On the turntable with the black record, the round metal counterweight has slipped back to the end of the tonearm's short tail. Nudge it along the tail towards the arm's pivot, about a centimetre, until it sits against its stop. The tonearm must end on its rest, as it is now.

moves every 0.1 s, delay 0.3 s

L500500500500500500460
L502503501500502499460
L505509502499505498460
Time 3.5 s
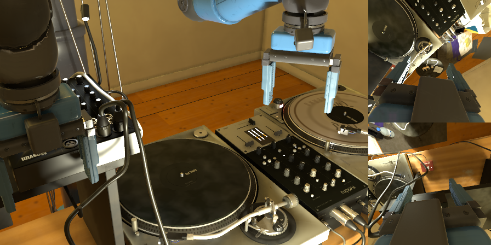C532 R457589351500600500413500450094e418554417 L549591408503599490590493457094e509562477

R500499501 L508516503498508497500
L510522503497511496500
L510527503497513495460
L509531503496514495460
L508532502496515495460
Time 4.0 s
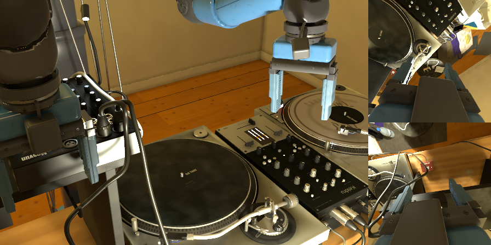C532 R457588351500600500413500450094e418554417 L552598409506599487584488447064e509565481

L507532501496515494465
L506532501496514494500
L505532501496514494500
L504529501497514495500
L502526500497512496500
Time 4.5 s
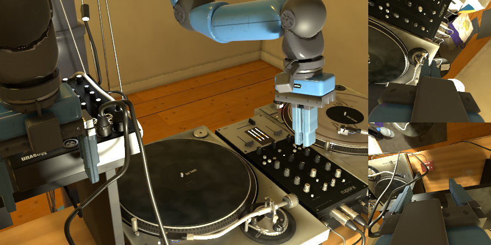C532 R457588351500600500413500450094e418554417 L557616410511597478564476427000e506572488

L502522500497510496500
L501519501498508496500
L501514500498506497500
L500510500499505498500
L500506500499503499500
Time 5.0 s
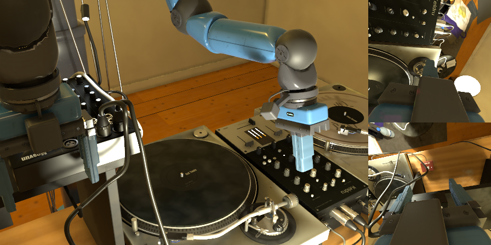C532 R457588351500600500413500450094e418554417 L558630410514595471545468417000e504575493

hold
hold
hold
hold
L500506498
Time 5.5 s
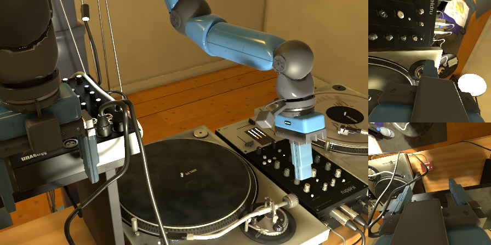C532 R457588351500600500413500450094e418554417 L558633410514594469540465415000e504576494

L501513495
L501514494
L500512494
L498509495
L496505497
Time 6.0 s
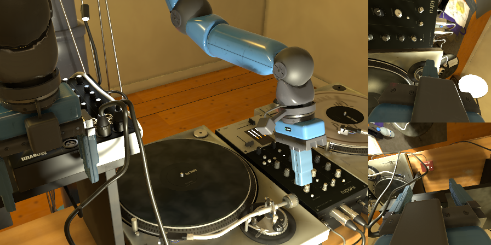C532 R457588351500600500413500450094e418554417 L559637408514594469540466415000e505575492

L495501498
L494500498
L494500498
L495500498
L495500498
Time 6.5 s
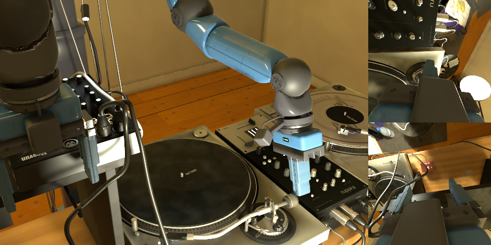C532 R457588351500600500413500450094e418554417 L557640406514594469540465415000e505574490

L494500498
L494499498
L495499498
L496500498
L497500499
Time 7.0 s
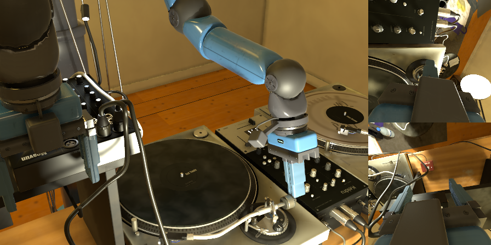C532 R457589351500600500413500450094e418554417 L554640405514594469540465415000e503574490

hold
hold
hold
L502499501
L505498504
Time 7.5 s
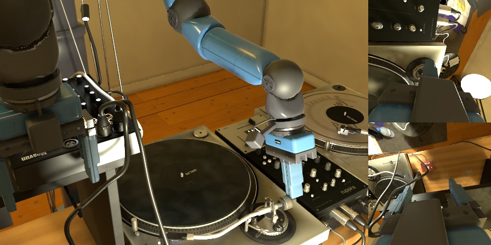C532 R457588351500600500413500450094e418554417 L553640404514594469540465415000e503574490

L507492507
L506485509501500500540
L503474511500500500540
R500499500 L500465514500500500540
L498462515500500500540
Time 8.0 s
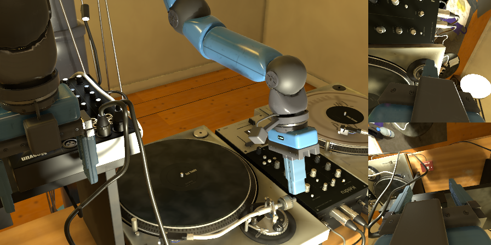C532 R456589351500600500413500450094e418554417 L555637407514594469540466415000e503575492

L496462513500500500540
L496468511501500501540
L498476508501500501540
L499488504500500500540
R501500501 L500497502500500500540
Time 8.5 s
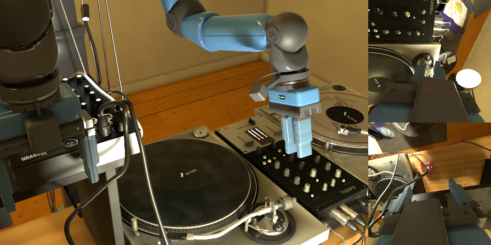C532 R456588351500600500413500450094e418553417 L554617414514594469540466415039e502579496

hold
L500499500
hold
hold
hold
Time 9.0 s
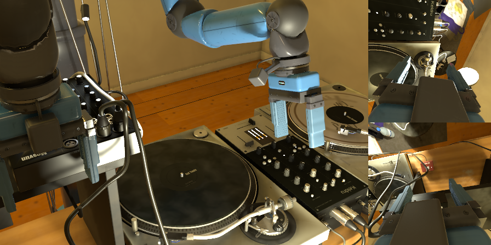C532 R457588351500600500413500450094e418554417 L554614415514594469540466415094e502579497

hold
hold
L500499500
hold
hold
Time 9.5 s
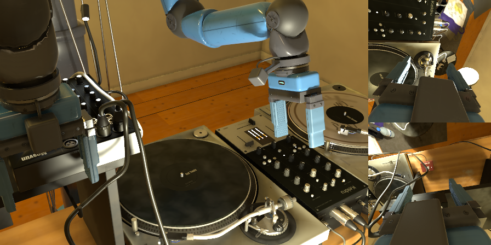C532 R457588351500600500413500450094e418554417 L554614415514594469540466415094e502579497

hold
hold
hold
hold
hold
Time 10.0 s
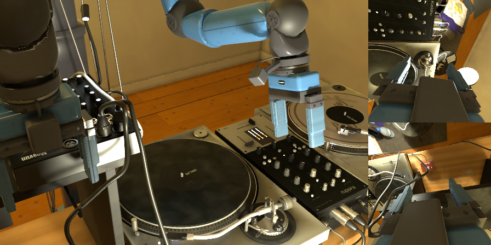C532 R457588351500600500413500450094e418554417 L554614415514594469540466415094e502579497

hold
hold
hold
hold
hold
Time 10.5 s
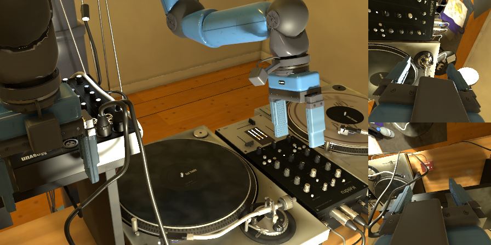C532 R457588351500600500413500450094e418554417 L554614415514594469540466415094e502579497

hold
hold
hold
hold
hold
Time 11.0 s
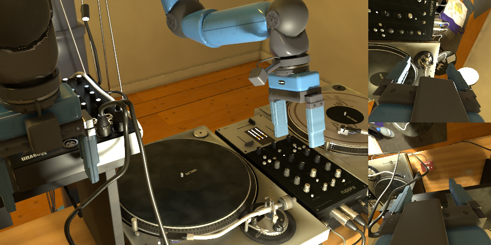C532 R457588351500600500413500450094e418554417 L554614415514594469540466415094e502579497

done
